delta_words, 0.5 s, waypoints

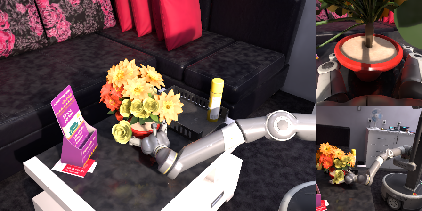R -39 809 1048, -39 17 91, 92 0 39, 146, tips 0 -85 177, 30 84 179, 0 84 179, -30 84 179. Camera 1325, 2 54 84, 100 -3 0

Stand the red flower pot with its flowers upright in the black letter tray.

R right 0 tipaway 0 close 23t500511499i500486500m500486500r500486500
